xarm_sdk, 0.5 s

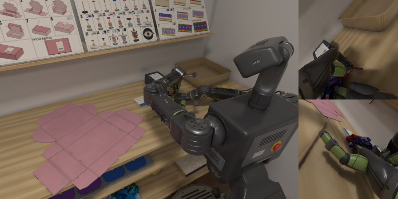R 531 -25 722, 23 16 -96, 64 72 27, 95, tips 120 35 37, 26 140 101, 4 150 106, -18 144 97, -24 37 55. L 616 -74 787, -2 -5 -100, -95 32 0, 0, tips 15 -40 125, 24 -50 126, 6 -48 126, -10 -43 56, -22 -41 51. Base. Camera -291 546 1466, 75 -34 -57, -40 -91 2
right.set_servo_cartesian([531.0, -25.5, 721.8, 164.4, 3.5, 137.4])
right.set_gripper_position(842)
right.move_thumb(120.0, 34.6, 36.9)
right.move_index(26.1, 139.5, 101.1)
right.move_middle(4.0, 149.8, 105.8)
right.move_ring(-17.6, 144.4, 97.3)
right.move_little(-23.7, 37.0, 54.7)
left.set_servo_cartesian([615.9, -73.6, 787.0, 179.8, -3.2, -108.4])
left.set_gripper_position(0)
left.move_thumb(14.9, -40.1, 125.1)
left.move_index(24.4, -50.0, 125.7)
left.move_middle(6.1, -48.3, 126.0)
left.move_ring(-10.0, -42.9, 55.9)
left.move_little(-21.7, -41.4, 51.1)
base.move(0.0, 0.0, 0.0)

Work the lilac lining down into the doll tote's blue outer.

right.set_servo_cartesian([531.0, -25.5, 721.5, 164.5, 3.5, 137.4])
right.set_gripper_position(843)
right.move_index(26.2, 139.4, 101.3)
right.move_middle(4.0, 149.2, 105.4)
right.move_ring(-17.7, 144.4, 97.1)
right.move_little(-23.7, 37.0, 54.6)
left.set_servo_cartesian([598.0, -85.2, 796.6, 180.1, -7.8, -121.8])
left.move_thumb(21.9, -85.2, 97.6)
left.move_index(16.2, -27.2, 113.7)
left.move_middle(3.2, -26.3, 111.3)
left.move_ring(-9.9, -42.6, 55.8)
left.move_little(-21.0, -40.6, 51.8)
